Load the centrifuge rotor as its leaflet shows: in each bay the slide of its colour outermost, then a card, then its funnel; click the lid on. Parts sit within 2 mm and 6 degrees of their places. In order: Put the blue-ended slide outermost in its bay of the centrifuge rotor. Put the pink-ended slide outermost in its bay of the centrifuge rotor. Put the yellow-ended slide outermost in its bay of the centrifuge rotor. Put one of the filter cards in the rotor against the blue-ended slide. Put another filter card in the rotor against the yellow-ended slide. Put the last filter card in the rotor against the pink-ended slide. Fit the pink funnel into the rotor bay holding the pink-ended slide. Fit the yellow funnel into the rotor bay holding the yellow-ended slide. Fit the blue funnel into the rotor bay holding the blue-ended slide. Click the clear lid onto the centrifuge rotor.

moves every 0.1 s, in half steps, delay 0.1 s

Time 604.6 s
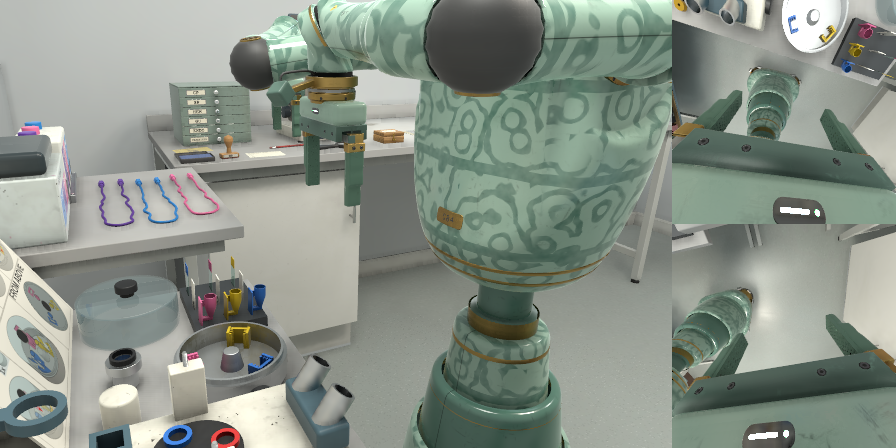C519 R468549567500600500452500588110e462506496 L497548427499600499452500588110e530496363

hold
B500499497
B501495490
B502490480
R499502504 L499500504 B502485469
B503480459
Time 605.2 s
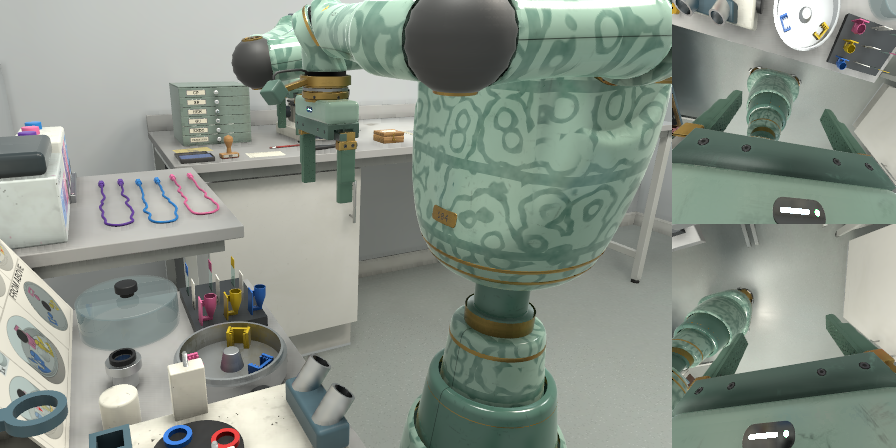C519 R472549576500600501458499591110e462506506 L493548435499600500457500590110e522496370

B503476451
B503473444
B503469437
B504466431
B504465426
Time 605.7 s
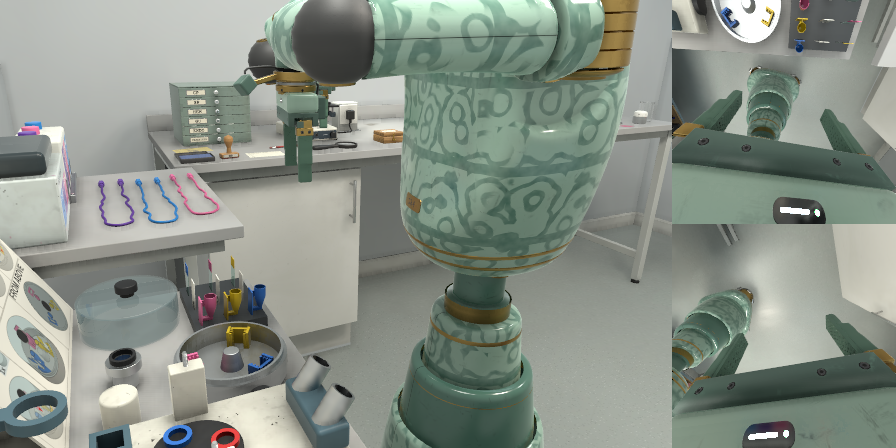C519 R491549611500600500479500598110e465506544 L480548468499600500479500598110e493496398

B504463423
B504462422
B504462422
B504462422
B504463424
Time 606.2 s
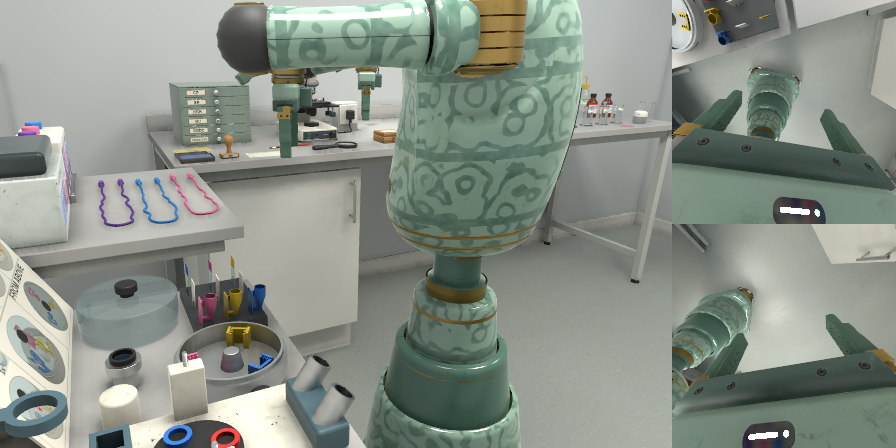C519 R528549648500600500509500600110e484506592 L475548515499600500508500600110e467496444

B504465429
B503468434
B503471440
B503475447
B503479456
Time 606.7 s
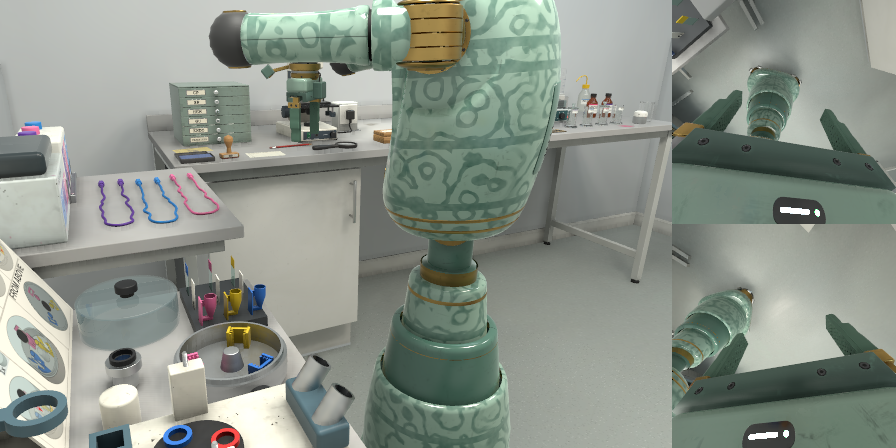C519 R566549669500600500533500594110e509506625 L482548553499600500532500595110e456496486

B503483465
B502487474
B501492484
hold
hold
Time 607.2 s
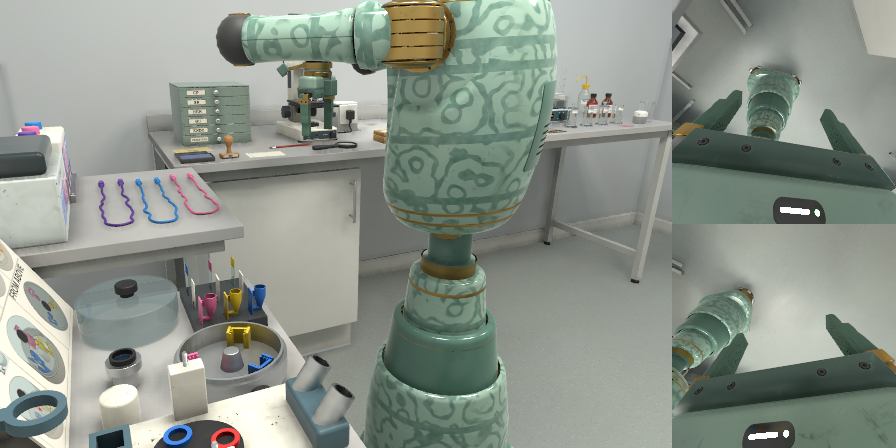C519 R580549674500600500541500591110e519506635 L486548566499600500541500591110e455496501

hold
hold
hold
L494502489500498500460
L484506474500494500460
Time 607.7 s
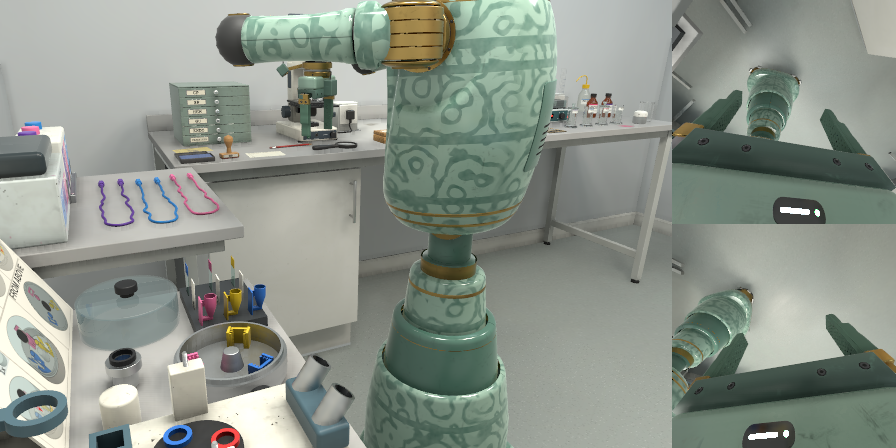C519 R579549674500600500541500591110e519506635 L485548564499600500540500592110e455496500

L468514455500486500460
L456520437500482500460
L447524423500478500468e483520407
L442526414499476502500e489524399
L441528412499476502500e497520395
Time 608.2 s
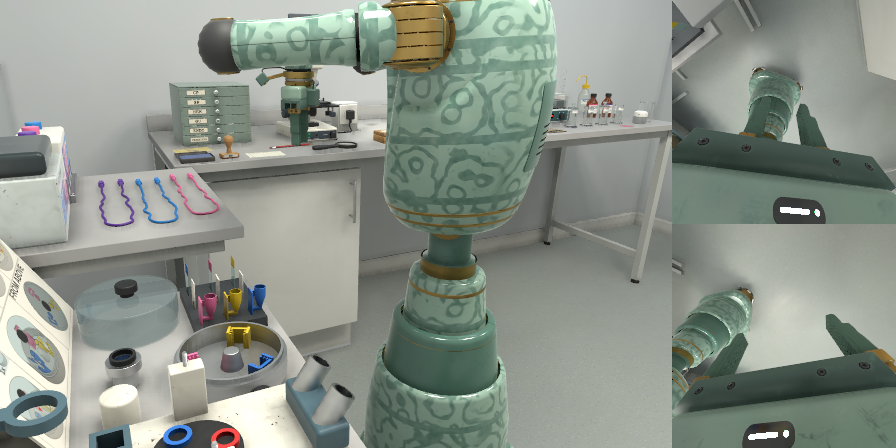C519 R579549674500600500541500591110e519506635 L473554547499600501523500597038e451501478

L440526413499474502500e505516396
L440526413499474502500
L441528412500476500500
L439528411500476500500
L438528413499476502500
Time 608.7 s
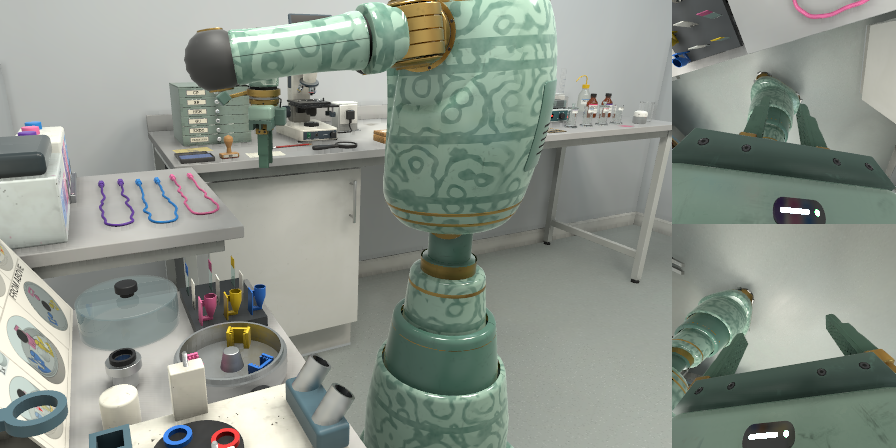C519 R579549674500600500541500591110e519506635 L456562522498600501499499600038e455505450

L440526413499474502500
L440526413499474502500
L440528413497476501500
L440528413497476501500
L441532416499476502500
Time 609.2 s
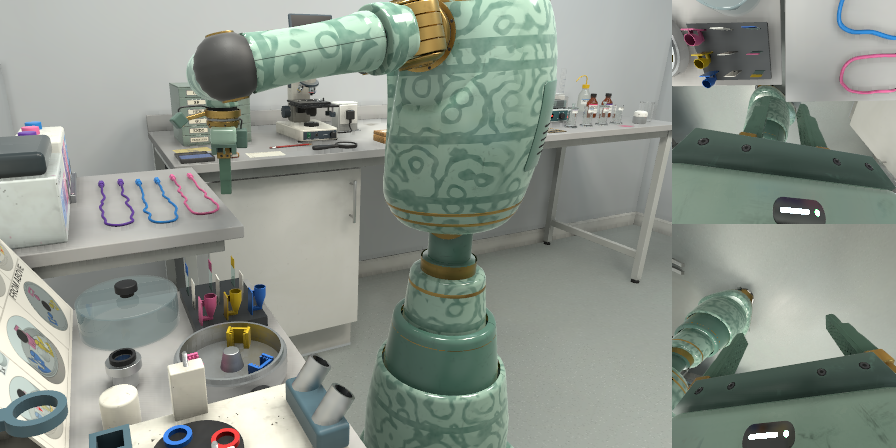C519 R579549674500600500541500591110e519506635 L439570498498600499476500597038e464506431

L444540419499476502500
L451552429499480502500
L459564441499484502500
L471572458499488502500
L482572475501492503500
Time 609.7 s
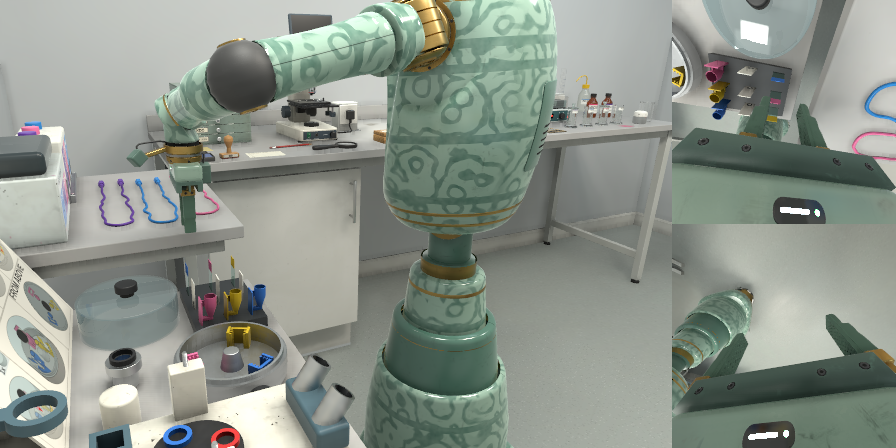C519 R579549674500600500541500591110e519506635 L427585480497600498459501591038e469510426

L494556489
L499536497500498500500
L502518501
hold
hold
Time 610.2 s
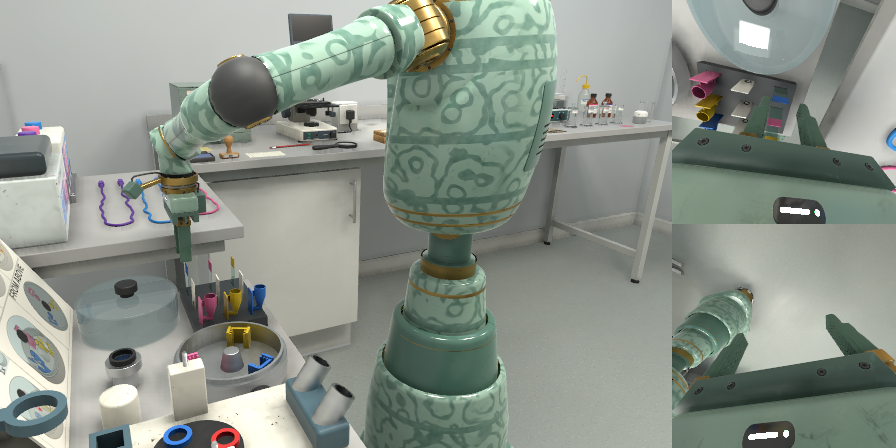C519 R579549674500600500541500591110e519506635 L426594478497600498457500590038e469513427

hold
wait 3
L503504499
L505512498
L508522497499500502500
L508528497
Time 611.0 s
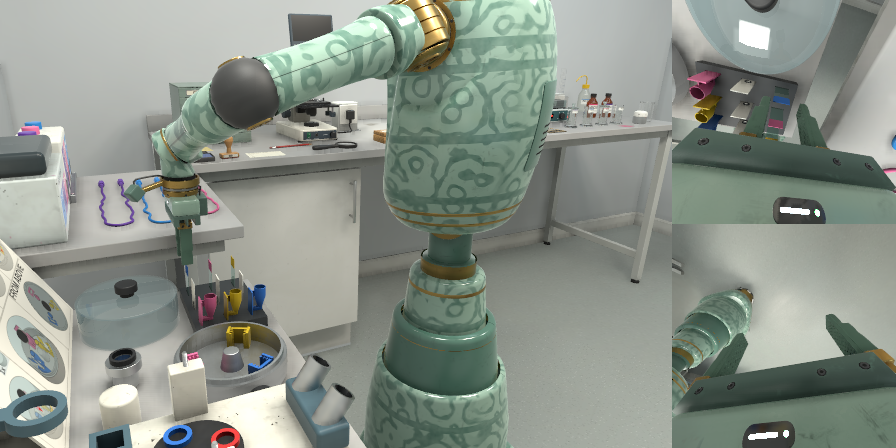C519 R579549674500600500541500591110e519506635 L427597478496600498457500590038e469514427

L505532498
L503530499
L502524501
L502516501500500500483
L500508500
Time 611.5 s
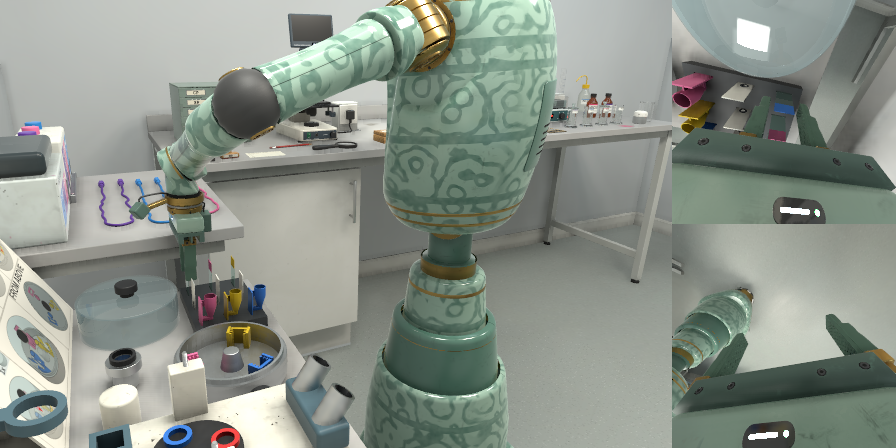C519 R579549674500600500541500591110e519506635 L427604478496600498457500590024e469517429

hold
hold
L500500500
L500490500
L501474498
L501454498
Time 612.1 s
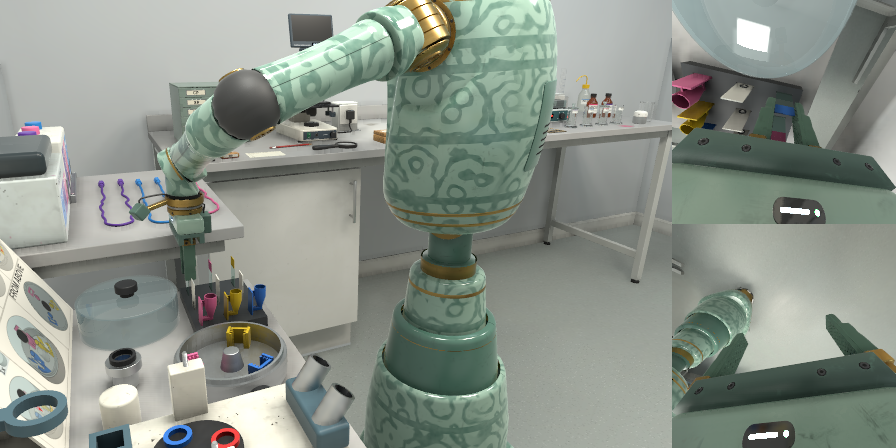C519 R579549674500600500541500591110e519506635 L427603478496600498457500590024e470516428

L500440500
L500424500
L505414493500494500500
L521424470501472498500
L538446442501448496500
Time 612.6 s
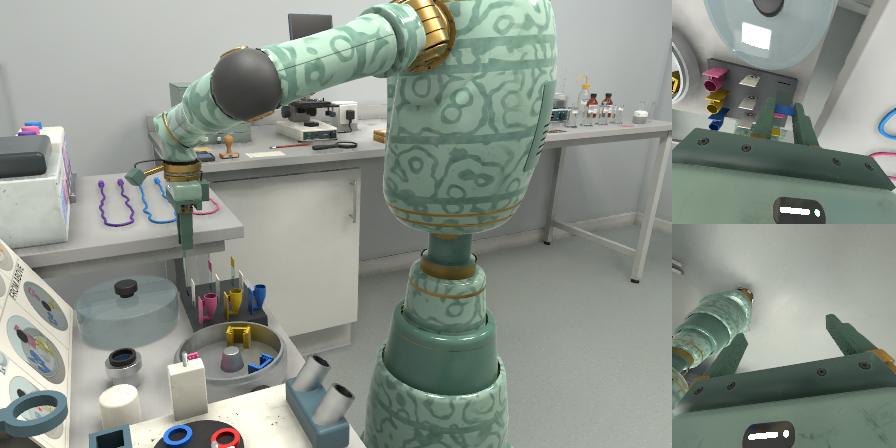C519 R579549674500600500541500591110e519506635 L428584477495600498453500588024e473507421

L553472422501428496500
L561492412501418496500
L563500409503414497500
L563500409503414497500
L562500411503414499500
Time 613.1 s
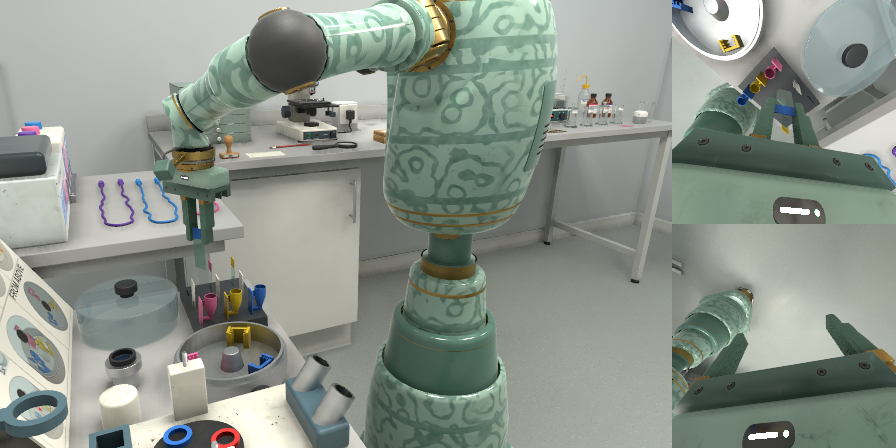C519 R579549674500600500541500591110e519506635 L443579454499600499406499535024e492496405

L562500411503414499500
L560500410503414499500e585456470
L558498415503418499500e574458482
L542500437501442498500e538444496
L526500463501466498500e495432513
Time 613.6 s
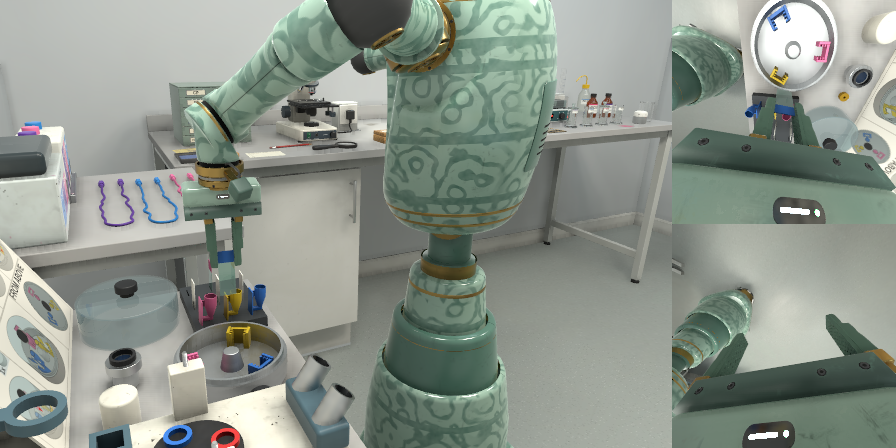C519 R579549674500600500541500591110e519506635 L460579431499600501409500458024e511482399

L516500476500476500500e474426522
L515500478500480500500e467432528
L518500477500480500500e469442529
L518500477500478500500e478458523
L516500476502478501500e484466519
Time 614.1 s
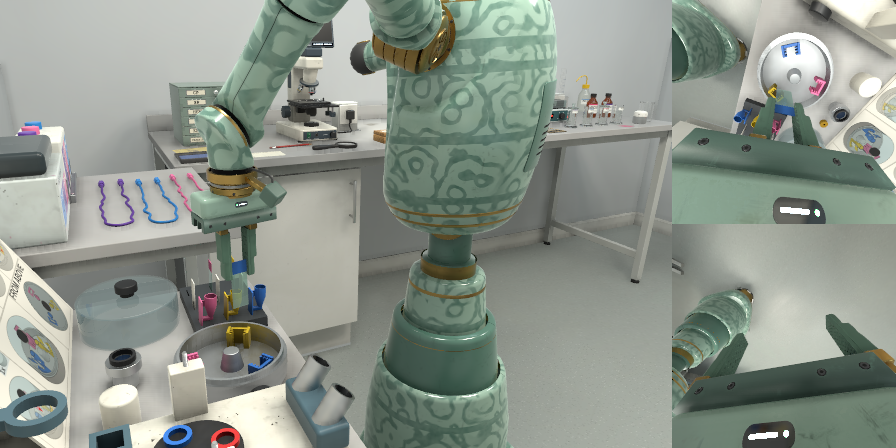C519 R579549674500600500541500591110e519506635 L464579424499600501421500439024e504466405

L518504471502476501500e484470519
L532514453500458500500e475472524
L538526442500448500500e470484520
L527540459499464502500e460510514
L512550481499486502500e447528513
